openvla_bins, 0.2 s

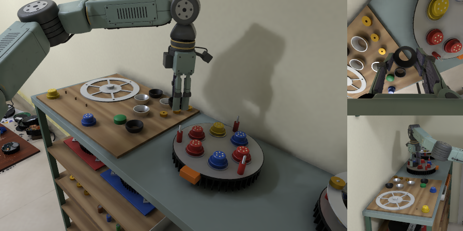R 12 -47 711, -7 86 50, 24 50 -83, 53. Base. Camera 433, 7 -86 -50

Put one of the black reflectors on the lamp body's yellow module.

164 130 112 128 128 128 102 128 128 128
